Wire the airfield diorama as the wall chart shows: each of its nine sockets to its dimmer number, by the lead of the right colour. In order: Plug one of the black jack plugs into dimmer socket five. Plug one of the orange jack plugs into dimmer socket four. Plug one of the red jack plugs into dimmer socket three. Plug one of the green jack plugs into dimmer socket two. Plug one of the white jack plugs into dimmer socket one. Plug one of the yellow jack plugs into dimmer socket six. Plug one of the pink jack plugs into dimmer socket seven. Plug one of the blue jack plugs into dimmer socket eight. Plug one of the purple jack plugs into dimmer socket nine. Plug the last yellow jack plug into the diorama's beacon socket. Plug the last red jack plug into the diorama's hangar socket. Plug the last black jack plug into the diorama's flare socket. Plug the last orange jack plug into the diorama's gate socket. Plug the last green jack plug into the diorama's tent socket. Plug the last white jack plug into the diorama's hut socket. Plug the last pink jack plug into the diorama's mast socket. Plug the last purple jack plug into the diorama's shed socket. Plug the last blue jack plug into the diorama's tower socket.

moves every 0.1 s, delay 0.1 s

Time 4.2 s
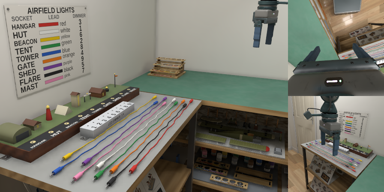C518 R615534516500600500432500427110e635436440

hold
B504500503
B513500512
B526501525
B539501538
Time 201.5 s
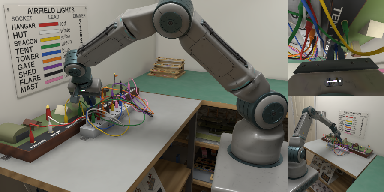C518 R450588503506578562400500509010e520504435

R500506500
R500506500
R500507499
R500509499
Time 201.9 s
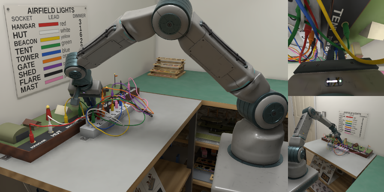C518 R450589503506578562400500509010e519505435

R500509500
R500509500
R500511500
R500513500
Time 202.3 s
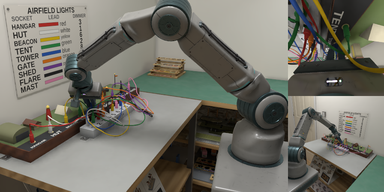C518 R450591503505578563400500509010e518505435

R500511500
R500514500
R499501500499500500500
hold
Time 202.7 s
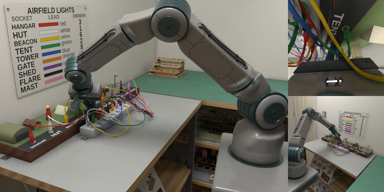C518 R450592503505577564400499509011e518506434

hold
hold
hold
hold
R500501500499500500510
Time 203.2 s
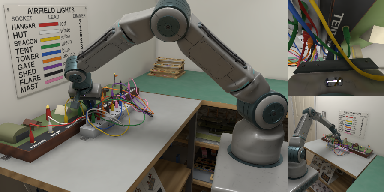C518 R450592503506578563400500509011e518506435

hold
hold
hold
R500494498
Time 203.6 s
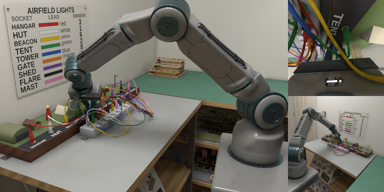C518 R450592503506578562400500509021e518506435

R500481492
R502468487
R506459483
R513456481
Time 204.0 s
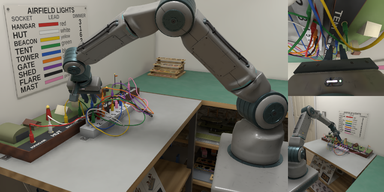C518 R451583499505578562400500509021e521503434

R521457480
R528461481
R530467483
R530473485
